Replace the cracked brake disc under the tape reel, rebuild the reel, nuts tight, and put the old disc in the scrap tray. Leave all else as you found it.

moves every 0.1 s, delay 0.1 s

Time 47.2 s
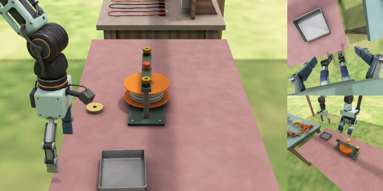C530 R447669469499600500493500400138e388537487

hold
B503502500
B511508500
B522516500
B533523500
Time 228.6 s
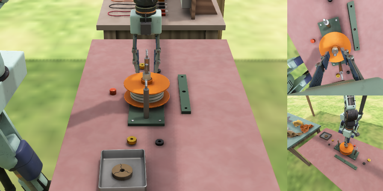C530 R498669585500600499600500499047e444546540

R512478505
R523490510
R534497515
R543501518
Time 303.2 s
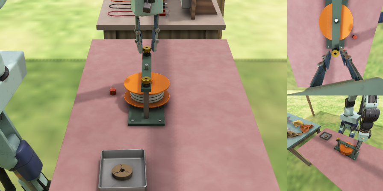C530 R498666613500600501407500462037e433551575

R500499500500448499500
R500500500500448499500
R500500500500448500500
R500500500499448500500
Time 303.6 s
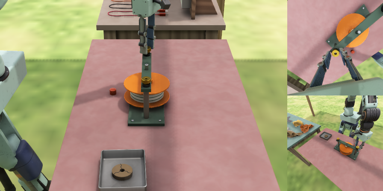C530 R498665613500600500462500408037e436550569

R500500499499449500500
R499500500500449500500
R500500500500449500500
R500500500500449500500
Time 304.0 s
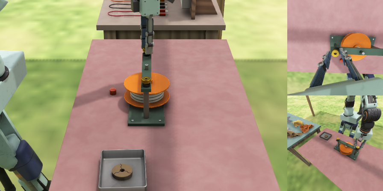C530 R498665613499600499539500408037e440551565

R500500500500448500500
R500500500500449499500
R500500500500449500500
R499500500500448500500
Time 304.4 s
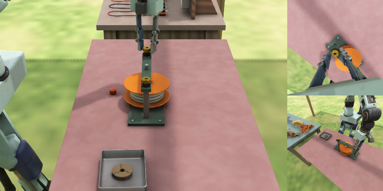C530 R498665613500600499592500461037e444552560

R500501499500448500500
R500500500500448500500
R500500500500448499500
R500500500500449499500
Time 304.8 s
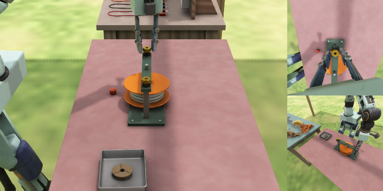C530 R498665613500600499592500538037e448553555

R500500500500449500500
R500500500500448500500
R500500500500448500500
R500500500500448500500
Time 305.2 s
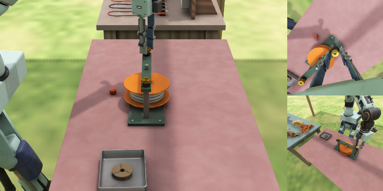C530 R498665613501600500539500592037e451555549

R500500500500448500500
R500500500500449499500
R500500500500456499500
R500500500500465500463
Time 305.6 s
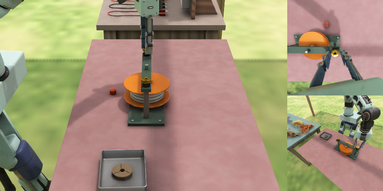C530 R498665613501600501463500593037e455559544

R500501500500480500500
R500500500500493500500
hold
R499500500500503500500
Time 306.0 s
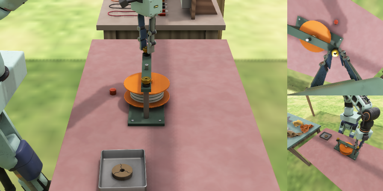C530 R498665613501600501434500575027e457561542

R499500500500518500500
R499500500500534500500
R499500500500546500500
R500500500500550501500
